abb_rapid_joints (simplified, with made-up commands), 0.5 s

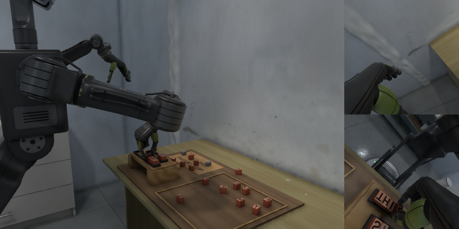R joints 70 24 -82 89 103 -96 -120, 388 -60 102, 11 17 -98, -99 -1 -11, 9, tips 16 29 125, 16 61 126, 7 45 62, -10 43 56, -22 42 51. L joints 84 79 -56 106 77 -85 30, 461 420 354, -1 0 -100, -100 -9 1, 96, tips 15 12 123, 21 -106 124, 4 -106 125, -13 -107 122, -28 -104 102. Torso joints 407. Base. Camera -33 -952 462, 50 84 -20, 86 -52 -1
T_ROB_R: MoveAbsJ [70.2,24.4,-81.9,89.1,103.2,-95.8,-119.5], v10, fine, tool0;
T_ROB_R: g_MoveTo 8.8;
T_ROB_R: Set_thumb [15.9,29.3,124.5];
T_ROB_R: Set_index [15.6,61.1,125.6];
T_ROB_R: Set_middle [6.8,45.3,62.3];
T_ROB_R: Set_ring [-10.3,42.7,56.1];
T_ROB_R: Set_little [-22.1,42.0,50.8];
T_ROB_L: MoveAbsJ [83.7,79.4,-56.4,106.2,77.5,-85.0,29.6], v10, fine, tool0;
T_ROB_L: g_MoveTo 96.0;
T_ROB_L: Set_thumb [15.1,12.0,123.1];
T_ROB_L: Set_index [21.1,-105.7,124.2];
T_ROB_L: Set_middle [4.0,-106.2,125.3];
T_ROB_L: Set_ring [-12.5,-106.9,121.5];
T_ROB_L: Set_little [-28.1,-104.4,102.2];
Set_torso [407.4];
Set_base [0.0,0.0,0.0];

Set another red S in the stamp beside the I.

T_ROB_R: MoveAbsJ [69.2,20.8,-81.5,77.5,108.6,-101.9,-124.9], v100, fine, tool0;
T_ROB_R: g_MoveTo 0.0;
T_ROB_R: Set_thumb [17.3,41.4,121.5];
T_ROB_R: Set_index [17.4,50.9,122.5];
T_ROB_R: Set_middle [6.8,45.3,62.2];
T_ROB_R: Set_ring [-10.6,42.1,55.9];
T_ROB_R: Set_little [-21.4,41.2,51.3];
